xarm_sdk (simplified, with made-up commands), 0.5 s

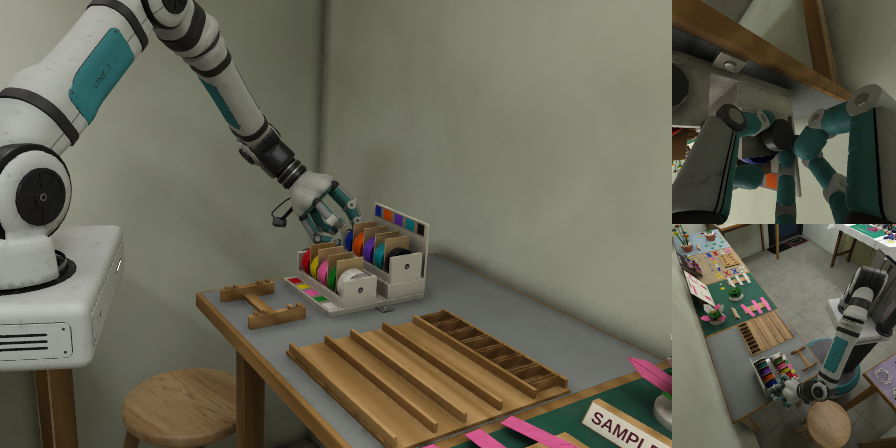R 575 399 72, 71 -28 -65, 71 25 66, 21, tips 0 -29 148, 26 -8 109, 8 11 148, -5 12 147, -26 -9 108. Base. Camera 300 -808 448, 19 94 -28, 98 -18 4
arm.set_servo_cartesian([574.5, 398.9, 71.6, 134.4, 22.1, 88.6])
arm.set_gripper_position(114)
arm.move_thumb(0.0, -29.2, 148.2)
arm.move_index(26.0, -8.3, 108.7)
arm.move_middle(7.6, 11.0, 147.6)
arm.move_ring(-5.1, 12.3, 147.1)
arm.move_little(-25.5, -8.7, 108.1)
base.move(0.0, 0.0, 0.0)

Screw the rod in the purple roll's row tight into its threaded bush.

arm.set_servo_cartesian([575.3, 399.2, 75.3, 124.9, 18.4, 85.8])
arm.set_gripper_position(32)
arm.move_thumb(0.0, -8.7, 139.1)
arm.move_index(26.1, -8.3, 108.6)
arm.move_middle(-1.7, -1.8, 139.0)
arm.move_ring(-0.2, 0.1, 140.0)
arm.move_little(-25.6, -8.7, 108.1)
base.move(-0.2, -0.1, 0.0)
